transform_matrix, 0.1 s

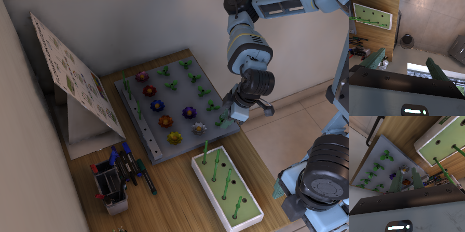R 376 -230 142, 29 -18 -94, 53 85 0, 26. L 501 208 466, 0 0 -100, 0 100 0, 110. Base. Camera 812 362 1178, -24 -53 -81, -91 41 -1
right matrix: -0.795 0.532 0.291 0.376 0.501 0.847 -0.179 -0.230 -0.342 0.003 -0.940 0.142; gripper: 0.026
left matrix: -1.000 -0.001 -0.001 0.501 -0.001 1.000 -0.002 0.208 0.001 -0.002 -1.000 0.466; gripper: 0.110
base: 0.000 0.000 0.000

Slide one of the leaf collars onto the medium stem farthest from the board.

right matrix: -0.712 0.651 0.261 0.364 0.613 0.759 -0.221 -0.247 -0.342 0.003 -0.940 0.120
left matrix: -1.000 -0.001 -0.001 0.500 -0.001 1.000 -0.002 0.208 0.001 -0.002 -1.000 0.466
